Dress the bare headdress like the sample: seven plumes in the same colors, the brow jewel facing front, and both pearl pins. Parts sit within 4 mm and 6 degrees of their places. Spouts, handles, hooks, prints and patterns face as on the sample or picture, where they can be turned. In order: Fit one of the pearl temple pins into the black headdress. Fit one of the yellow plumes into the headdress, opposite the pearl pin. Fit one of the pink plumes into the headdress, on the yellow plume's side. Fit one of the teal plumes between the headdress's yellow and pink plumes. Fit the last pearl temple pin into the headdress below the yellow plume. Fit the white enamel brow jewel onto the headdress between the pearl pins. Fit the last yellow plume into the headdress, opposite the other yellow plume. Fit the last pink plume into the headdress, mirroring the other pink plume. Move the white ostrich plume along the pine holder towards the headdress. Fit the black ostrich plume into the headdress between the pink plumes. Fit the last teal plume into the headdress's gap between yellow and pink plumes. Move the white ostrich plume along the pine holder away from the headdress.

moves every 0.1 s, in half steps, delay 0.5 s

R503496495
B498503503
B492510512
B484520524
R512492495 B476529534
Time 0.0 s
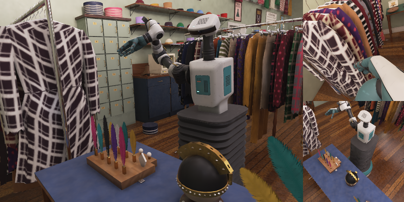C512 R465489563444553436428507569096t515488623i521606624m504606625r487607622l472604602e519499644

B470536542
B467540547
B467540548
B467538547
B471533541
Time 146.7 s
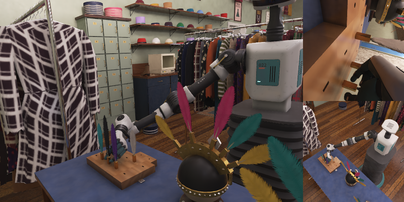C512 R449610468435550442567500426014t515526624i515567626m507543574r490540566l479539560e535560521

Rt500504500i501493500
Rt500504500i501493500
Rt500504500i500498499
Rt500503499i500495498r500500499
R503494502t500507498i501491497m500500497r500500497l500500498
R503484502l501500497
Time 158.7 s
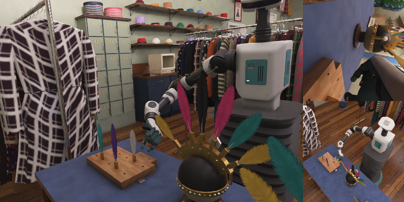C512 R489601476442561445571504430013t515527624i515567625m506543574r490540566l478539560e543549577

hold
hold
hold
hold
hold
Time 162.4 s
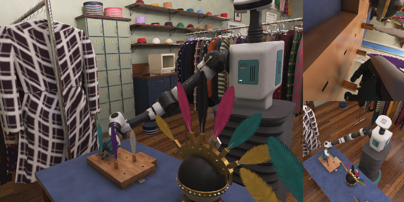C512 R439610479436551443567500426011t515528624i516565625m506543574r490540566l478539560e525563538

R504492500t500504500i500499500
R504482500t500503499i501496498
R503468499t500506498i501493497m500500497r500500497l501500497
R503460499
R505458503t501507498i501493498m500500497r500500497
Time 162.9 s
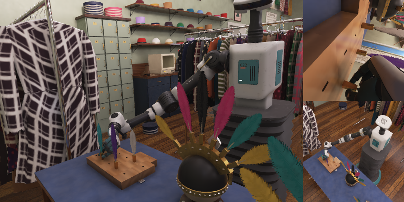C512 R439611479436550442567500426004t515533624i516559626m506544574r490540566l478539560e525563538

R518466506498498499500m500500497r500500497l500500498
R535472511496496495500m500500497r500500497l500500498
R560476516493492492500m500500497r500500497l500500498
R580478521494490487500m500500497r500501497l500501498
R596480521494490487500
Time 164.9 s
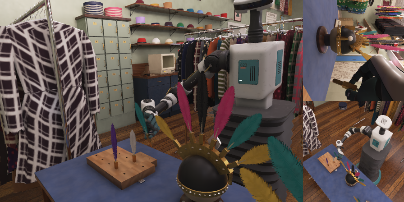C512 R497583461459552425571468438002t516534624i516557625m507544565r490541558l478541552e543559574

R563450435486504492500
R557452438488504493500
R540458442488506493500
R521468447491508492500
R501484450493510492500
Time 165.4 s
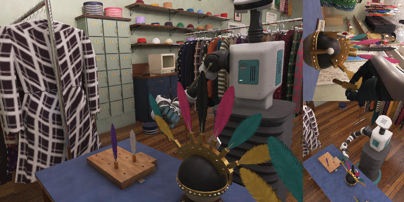C512 R515570443459547422567457439002t516534624i516557625m507544565r490541558l478541552e549573562

R489496455495510493500
R491508467498508496500
R500512479
R505510491
R504502498500500500500
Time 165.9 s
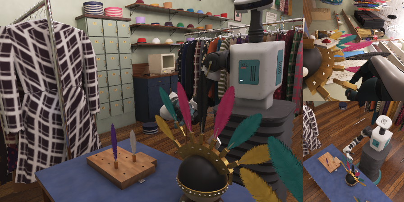C512 R524559426456541420559446440002t516534624i516557625m507544565r490541558l478541552e560586540

hold
hold
R503498499
hold
R503498499
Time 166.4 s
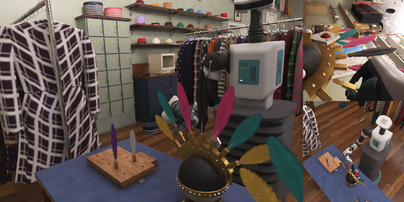C512 R523562421454541421556444439002t516534624i516557625m507544565r490541558l478541552e564589533

R500498500
hold
hold
R503498499
hold
R505498499502502501500
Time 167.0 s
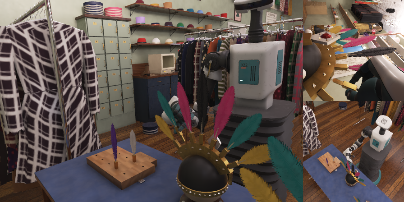C512 R523562421454541421556444439002t516534624i516557625m507544565r490541558l478541552e564589533

R511498497504504505500
R513498498504504505500
R508500498t500507498i500495499m500501499r500501499l500501500
R505502496
R505502496
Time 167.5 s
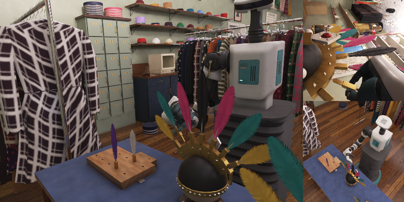C512 R523562421454541422555444438002t516534624i516557625m507544565r490541558l478541552e564589533

R505504496
R506506497
R506504497
hold
hold
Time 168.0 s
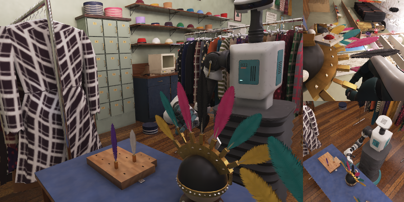C512 R524563421452542423555447436002t516535624i516558626m507545564r490542557l478541552e566589533

hold
R503504495t501508498i501491497l501500499
R507510492497498501500t502509497m500500499r500501499
R509514492t502510497i502490496l500500499
R509514492498498499500
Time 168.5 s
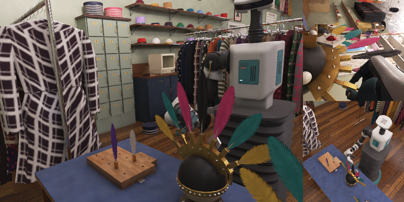C512 R525564421452542423555446436002t515535624i516558626m507545564r490542557l478541552e568590532

R508514491500496500500
R508514491
R507512492500498500500
R506510494498498499500
R505506496
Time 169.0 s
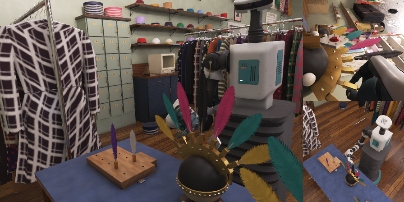C512 R526566420452540422556446437001t515535624i516557625m507545563r490543557l478542551e571591531

R505504496
hold
R504504498
hold
hold
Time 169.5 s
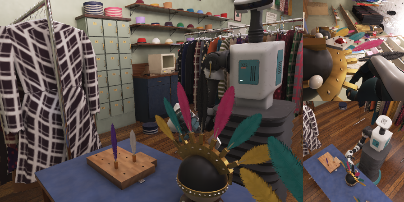C512 R527569418454539420557445440001t515535624i516557625m507545563r490543556l478542551e574591529

R502500497t502505499i501495499
R501498498500500500500t501500500i500499500
Rt500498500i500502500
R504498500t500496500i499504500
R508494509t500493500i499507500m500500502r500499502l500500501
R513488521t501493500i499507500m500500504r500498504l501499504
R514488531502500501500t501496500m500499504r500499503l500499503
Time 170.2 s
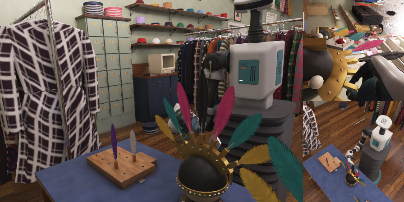C512 R527569418454539420557445440001t514535624i516558625m507545563r490543556l478542551e574591528

R510496536502500504500m500499507r500497504l501498505
R496510544506500506500r500498504l500500503
R481526554508500509500t500500501m499501504
R465542561514500512500m499500502r500500502l500500502
R450550563517500514500m500500502r500500502
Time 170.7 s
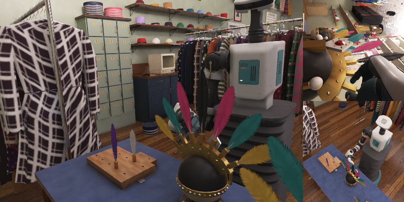C512 R528568420454539420557444440011t514528624i515564625m507545565r490542558l478541553e574591531

R442552561517500514500m500500502
R438552559517502514500m500500502r500501501l501500501
R438552559519502515500r500501501
R437550561519502515500l501499501
R437550561519502515500
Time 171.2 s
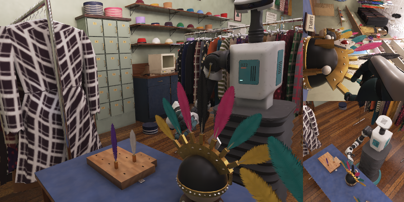C512 R525573433452542423561452436014t515527624i515567625m506544572r490539564l478540557e568587549

R437550561518502513500
R436548562518502513500
R439548562517502514500
R440544556517502514500
R442542548515502513500
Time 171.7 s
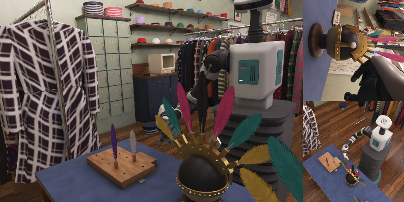C512 R509587450446547430565471430013t515527625i515567625m506544574r490540566l479540559e557575565

R449536536512502511500
R456528523509502508500
R466522506
R474518492
R479514484502500501500
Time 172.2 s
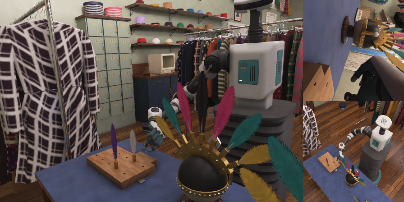C512 R490602468438550439567493426013t515527625i515567625m506544574r490540566l479539560e550565573

R484510484
R493504489
hold
hold
hold
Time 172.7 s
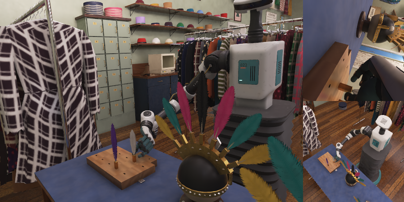C512 R481609472436550442567499425013t515527625i515567625m506544574r490540566l479539560e548568569

hold
hold
R501496498
hold
hold
Rt500506500i500496500
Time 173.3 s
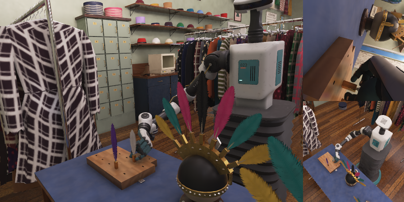C512 R478610470435550442567500425013t515527625i515567625m506544574r490540566l479539560e548570565

hold
Rt500506500i500495500
Rt500506500i500495500
Rt500505500i501495500
Rt500506500i501495500
Rt501504499i501496499
R501496498t501508497i501493497m500500497r500500498l500500498
R501484498r500500497
R501468498t501510497i501491498m500500497l501500497
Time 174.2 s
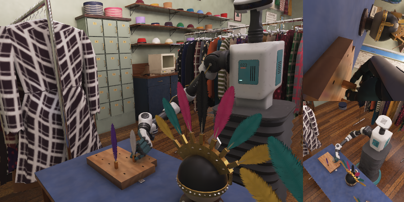C512 R478610470435550442567500425004t515534625i515562625m506544574r490540566l479539560e548570565

R503458499m500500497r500500497
R499458502i501491498m500500497r500500497l501501497
R489466512
R474474524m500500497r500500497l500500498
R456480544m500500497r500501498l500500498
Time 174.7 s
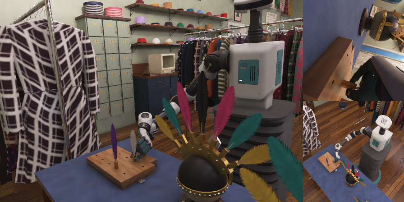C512 R478609470435550442567500425001t515536625i516560625m506544572r490540564l479539558e547570566

R444484558
R440490564m500500497r500501499l500501499
R444496565
R455500555499500502500t500508498r499501499l500501499
R466504543
